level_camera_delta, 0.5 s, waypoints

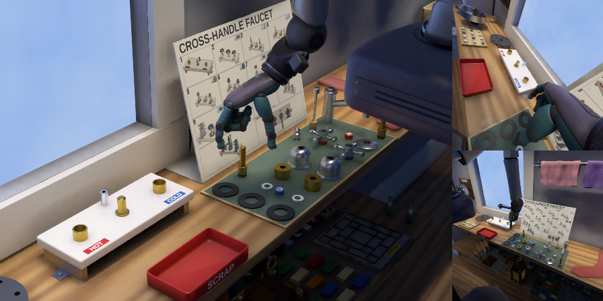R 44 594 1160, 1 98 -17, -100 0 -4, 58, tips 15 -5 125, 15 93 124, 6 44 74, -10 40 66, -21 39 60. Base. Camera 734, 1 47 88, 100 -1 0

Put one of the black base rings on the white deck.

R477577529500500500481t500515490i500489489m500500500r500500500l500500500 B500500500
